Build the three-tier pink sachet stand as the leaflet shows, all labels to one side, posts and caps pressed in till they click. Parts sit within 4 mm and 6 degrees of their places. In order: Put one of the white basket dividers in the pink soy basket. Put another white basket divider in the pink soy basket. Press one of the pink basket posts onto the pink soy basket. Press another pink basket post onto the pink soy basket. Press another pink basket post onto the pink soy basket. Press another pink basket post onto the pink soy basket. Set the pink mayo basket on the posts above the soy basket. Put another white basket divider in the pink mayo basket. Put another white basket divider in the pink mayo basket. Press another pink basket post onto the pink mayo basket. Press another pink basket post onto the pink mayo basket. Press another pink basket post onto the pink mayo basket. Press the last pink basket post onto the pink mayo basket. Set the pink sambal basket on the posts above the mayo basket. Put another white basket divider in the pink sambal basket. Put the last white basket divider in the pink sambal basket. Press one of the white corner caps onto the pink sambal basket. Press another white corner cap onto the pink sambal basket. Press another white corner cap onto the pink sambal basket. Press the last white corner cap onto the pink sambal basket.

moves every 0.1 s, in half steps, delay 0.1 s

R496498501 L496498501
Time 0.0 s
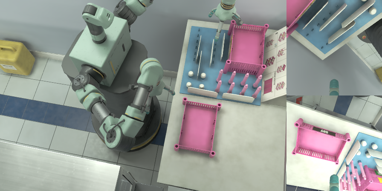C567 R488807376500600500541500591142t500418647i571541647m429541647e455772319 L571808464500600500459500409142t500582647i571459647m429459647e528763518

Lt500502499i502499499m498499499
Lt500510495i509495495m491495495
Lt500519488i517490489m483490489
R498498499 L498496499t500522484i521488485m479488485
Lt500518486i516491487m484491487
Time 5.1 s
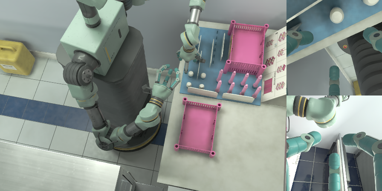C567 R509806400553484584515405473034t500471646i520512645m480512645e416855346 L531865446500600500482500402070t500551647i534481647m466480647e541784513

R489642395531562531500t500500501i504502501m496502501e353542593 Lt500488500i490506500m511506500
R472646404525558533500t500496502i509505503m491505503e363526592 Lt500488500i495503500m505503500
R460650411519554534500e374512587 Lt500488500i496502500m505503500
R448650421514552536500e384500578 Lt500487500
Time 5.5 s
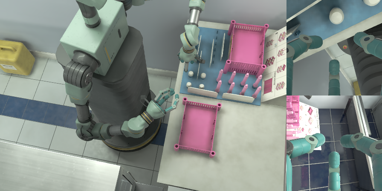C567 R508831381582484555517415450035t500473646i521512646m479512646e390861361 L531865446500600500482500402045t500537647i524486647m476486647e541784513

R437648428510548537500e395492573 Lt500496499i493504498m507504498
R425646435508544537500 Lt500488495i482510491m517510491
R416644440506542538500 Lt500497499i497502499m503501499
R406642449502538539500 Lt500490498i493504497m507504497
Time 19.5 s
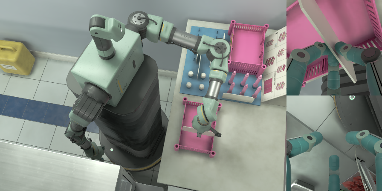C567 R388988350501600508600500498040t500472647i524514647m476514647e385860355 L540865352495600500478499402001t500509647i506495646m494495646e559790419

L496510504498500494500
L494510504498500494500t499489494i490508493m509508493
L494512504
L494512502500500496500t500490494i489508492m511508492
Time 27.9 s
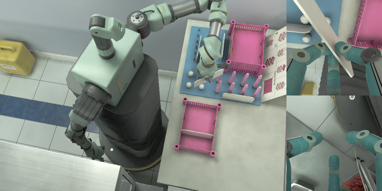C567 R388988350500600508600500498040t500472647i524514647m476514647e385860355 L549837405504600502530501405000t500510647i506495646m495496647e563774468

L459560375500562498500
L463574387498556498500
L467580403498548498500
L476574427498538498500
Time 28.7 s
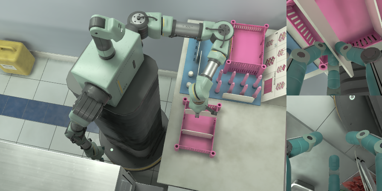C567 R388988350501600508600500498040t500472647i524514647m476514647e385860355 L540858374507600499479501402000t500510647i506495646m495496647e564785437

Lm512510492
L500496502
hold
L498502502498500498500
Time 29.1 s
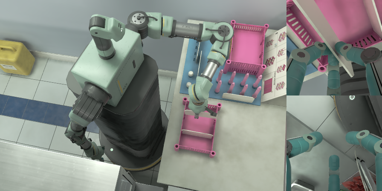C567 R388988350501600508600500498040t500472647i524514647m476514647e385860355 L540859374506600499478500402000t500510647i506495646m494496647e564785437

L496506502496500498500
L496510504
L496510502
L498512502
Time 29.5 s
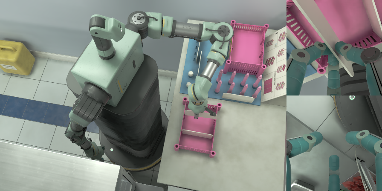C567 R388988350501600508600500498040t500472647i524514647m476514647e385860355 L539860374507600497478499402000t500510647i506495646m494496647e563787438

L498512500
L498510502
L496508502
L492506504
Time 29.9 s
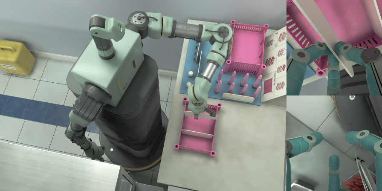C567 R388988350501600508600500498040t500472647i524514647m476514647e385860355 L539862374507600497478499402000t500510647i506495646m494496647e563788438

L492506504
L494506502500502502500
L498510502
L500512500500500504500
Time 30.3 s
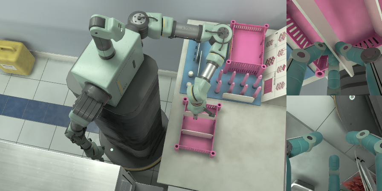C567 R388988350501600508600500498040t500472647i524514647m476514647e385860355 L538864374506600497477499403000t500510647i506495646m494496647e563790438

L500512502500500504500
L502510500500500504500
L502510500500500504500
L502510500502500506500
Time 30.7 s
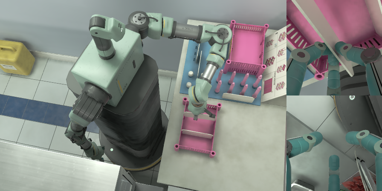C567 R388988350501600508600500498040t500472647i524514647m476514647e385860355 L539867374504600497477498403000t500510647i506495646m494496647e563791438

L502512500
L502512500500500506500
L502512502500500504500
L502512502
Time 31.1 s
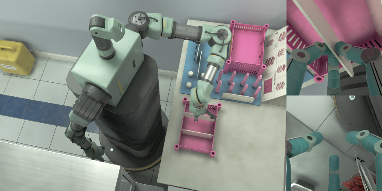C567 R388988350501600508600500498040t500472647i524514647m476514647e385860355 L539869374501600498478498403000t500510647i506495646m494496647e563793438

L500510502
L498512502
L498512500
L498512500
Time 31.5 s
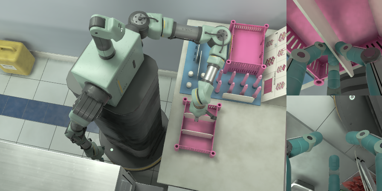C567 R388988350501600508600500498040t500472647i524514647m476514647e385860355 L540871374500600498478499403000t500510647i506495646m494496647e562794439

L500510500
L498510502
L498512502
L498512502
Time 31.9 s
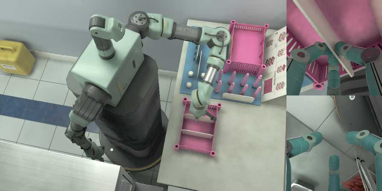C567 R388988350501600508600500498040t500472647i524514647m476514647e385860355 L540874374500600498478498403000t500510647i506495646m494496647e562796438

L498512502
L500510502
L500508502
hold
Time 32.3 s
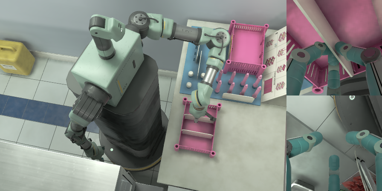C567 R388988350501600508600500498040t500472647i524514647m476514647e385860355 L540877374500600498478498403000t500510647i506495646m494496647e562798439

L498500500
hold
hold
hold
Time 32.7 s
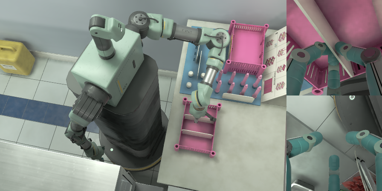C567 R388988350501600508600500498040t500472647i524514647m476514647e385860355 L540877374500600498478498403000t500510647i506495646m494496647e562798438

hold
L498498502t500493496i493505495m508506495
L498496502t500498499i498501499m502502499
Lt500501500i501500500m499500500
L500492502t500502500i502499500m498499500
L500474502t500503500i503498500m497498500
L502450502500498500500t500505500i504498500m494497500
L518430508500488500500t500512499i511494500m487493499
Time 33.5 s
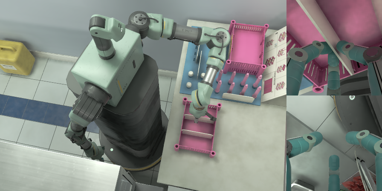C567 R388988350501600508600500498040t500472647i524514647m476514647e385860355 L540873374500600498478498403009t500514647i510493647m491493647e562796439

L538422517500476500500t500519499i518491500m481490499
L575422530500456500500t500514499
L605428539500438500500t500507500
L625438547502426500500
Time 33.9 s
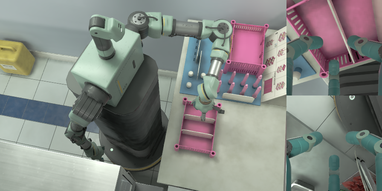C567 R388988350501600508600500498040t500472647i524514647m476514647e385860355 L548862377501600498495498400044t500531646i525486647m474485646e564789443

L633446548502424500500m499500500
L633454550502422500500
L633460550500422500500
L631464549500422500500
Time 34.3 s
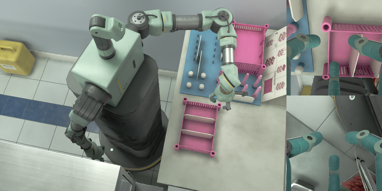C567 R388988350500600508600500498040t500472647i524514647m476514647e385860355 L575852386500600499546499411048t500532647i528484647m472484646e564783455

L633470548500422500500
L633474548500422500500
L633482548500422500500
L629492549502424500500
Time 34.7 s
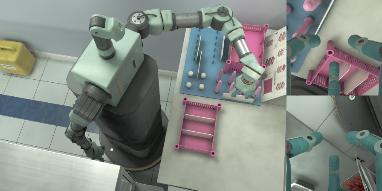C567 R388988350501600508600500498040t500472647i524514647m476514647e385860355 L596848394500600499578500438048t500532647i528484647m472484646e564781457

L621502545502428498500
L601510537502440498500
L575514528500454498500
L542510515500474498500
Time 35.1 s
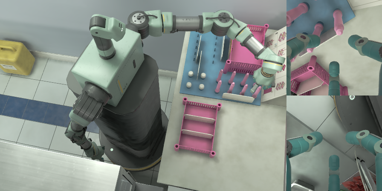C567 R388988350500600508600500498040t500472647i524514647m476514647e385860355 L618849402499600500597501478048t500532647i528484647m472484646e565782447

hold
L502498502
hold
hold
